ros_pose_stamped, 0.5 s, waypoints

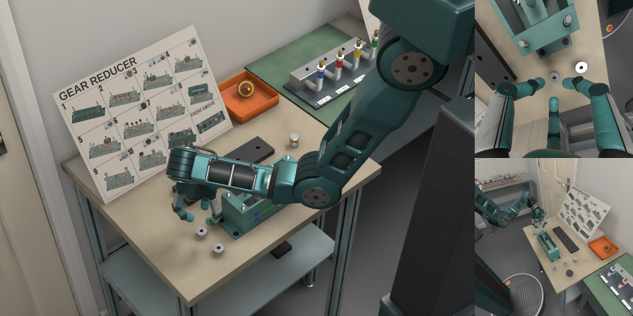R 393 228 77, 0 -1 -100, -70 71 -1, 34, tips 0 -26 153, 22 13 152, -22 13 152. Base. Camera -499 666 1243, 61 -36 -71, -52 -85 -1
pose: {position: {x: 0.3930, y: 0.2279, z: 0.0766}, orientation: {x: 0.379, y: -0.925, z: 0.005, w: 0.002}}
gripper: {position: 0.0345}
thumb: {thumb_x: 0.0000, thumb_y: -0.0260, thumb_z: 0.1526}
index: {index_x: 0.0219, index_y: 0.0127, index_z: 0.1522}
middle: {middle_x: -0.0219, middle_y: 0.0126, middle_z: 0.1522}
base: {forward: 0.0000, left: 0.0000, turn_left: 0.000}

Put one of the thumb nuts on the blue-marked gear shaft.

pose: {position: {x: 0.3927, y: 0.2306, z: 0.0290}, orientation: {x: 0.407, y: -0.913, z: -0.001, w: 0.000}}
gripper: {position: 0.0346}
thumb: {thumb_x: 0.0000, thumb_y: -0.0245, thumb_z: 0.1526}
index: {index_x: 0.0210, index_y: 0.0122, index_z: 0.1521}
middle: {middle_x: -0.0210, middle_y: 0.0128, middle_z: 0.1525}
